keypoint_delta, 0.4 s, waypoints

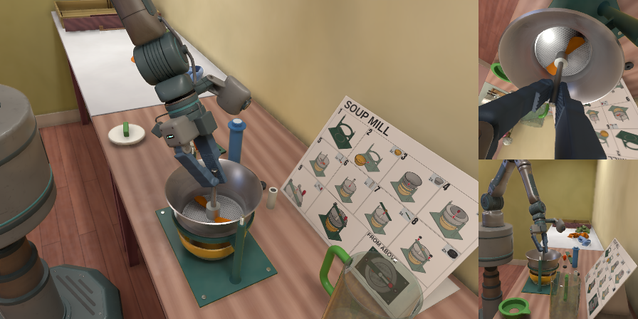R -10 450 530, 44 86 -26, 51 0 86, 11. Camera 1413, 5 60 80, 100 -8 0

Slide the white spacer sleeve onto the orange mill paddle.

R500500499491500484510500517
